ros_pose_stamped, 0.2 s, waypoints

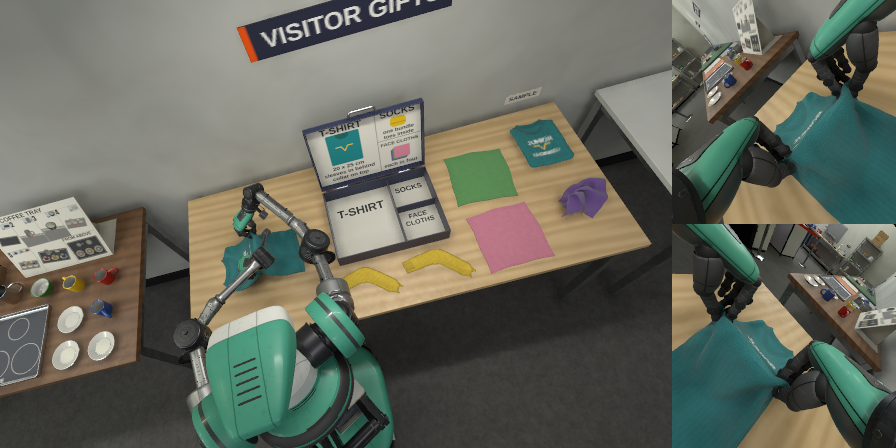R 633 -194 919, -7 1 -100, 12 99 0, 2, tips 16 35 125, 22 52 126, 3 53 125, -13 48 122, -27 49 109. L 499 -123 919, 5 -5 -100, -74 -67 0, 3, tips 16 -35 125, 22 -52 126, 3 -54 125, -13 -48 122, -28 -49 109. Base. Camera -269 -167 2270, 44 -20 -87, -65 -75 -16
right_pose: {position: {x: 0.6332, y: -0.1941, z: 0.9188}, orientation: {x: -0.058, y: -0.998, z: -0.004, w: 0.036}}
right_gripper: {position: 0.0021}
right_thumb: {thumb_x: 0.0159, thumb_y: 0.0351, thumb_z: 0.1251}
right_index: {index_x: 0.0223, index_y: 0.0516, index_z: 0.1261}
right_middle: {middle_x: 0.0030, middle_y: 0.0527, middle_z: 0.1251}
right_ring: {ring_x: -0.0130, ring_y: 0.0480, ring_z: 0.1222}
right_little: {little_x: -0.0272, little_y: 0.0492, little_z: 0.1094}
left_pose: {position: {x: 0.4989, y: -0.1233, z: 0.9185}, orientation: {x: 0.913, y: -0.407, z: 0.035, w: 0.014}}
left_gripper: {position: 0.0027}
left_thumb: {thumb_x: 0.0156, thumb_y: -0.0352, thumb_z: 0.1251}
left_index: {index_x: 0.0218, index_y: -0.0523, index_z: 0.1263}
left_middle: {middle_x: 0.0035, middle_y: -0.0535, middle_z: 0.1245}
left_ring: {ring_x: -0.0127, ring_y: -0.0476, ring_z: 0.1222}
left_little: {little_x: -0.0279, little_y: -0.0489, little_z: 0.1093}
base: {forward: 0.0000, left: 0.0000, turn_left: 0.000}

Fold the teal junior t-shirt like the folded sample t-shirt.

right_pose: {position: {x: 0.6331, y: -0.1941, z: 0.9342}, orientation: {x: -0.058, y: -0.998, z: -0.004, w: 0.037}}
right_gripper: {position: 0.0000}
right_thumb: {thumb_x: 0.0194, thumb_y: 0.0692, thumb_z: 0.1093}
right_index: {index_x: 0.0192, index_y: 0.0323, index_z: 0.1176}
right_middle: {middle_x: 0.0042, middle_y: 0.0444, middle_z: 0.1211}
right_ring: {ring_x: -0.0128, ring_y: 0.0472, ring_z: 0.1219}
right_little: {little_x: -0.0280, little_y: 0.0499, little_z: 0.1094}
left_pose: {position: {x: 0.4986, y: -0.1233, z: 0.9345}, orientation: {x: 0.912, y: -0.407, z: 0.034, w: 0.015}}
left_gripper: {position: 0.0000}
left_thumb: {thumb_x: 0.0193, thumb_y: -0.0704, thumb_z: 0.1085}
left_index: {index_x: 0.0193, index_y: -0.0321, index_z: 0.1175}
left_middle: {middle_x: 0.0042, middle_y: -0.0470, middle_z: 0.1215}
left_ring: {ring_x: -0.0125, ring_y: -0.0474, ring_z: 0.1218}
left_little: {little_x: -0.0277, little_y: -0.0494, little_z: 0.1093}
base: {forward: 0.0001, left: -0.0003, turn_left: 0.001}
